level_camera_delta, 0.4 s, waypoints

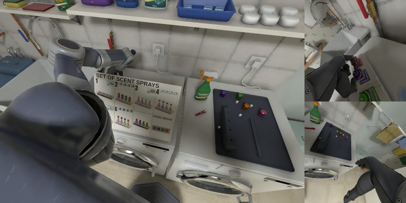R 462 421 -49, 0 100 0, 63 0 78, 96, tips 15 -12 123, 21 106 124, 4 106 125, -13 107 122, -28 104 102. L -225 594 654, 0 100 0, 89 0 -46, 7, tips 7 -32 106, 28 -63 108, 7 -45 70, -10 -41 62, -22 -41 56. Base. Head 39 52. Camera 676, 0 79 62, 100 0 0

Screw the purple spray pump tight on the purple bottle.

R500500500500500500500t500500500 L499499500500501500499t511498499i491503499m500500500r500500500l501500499 B500500500
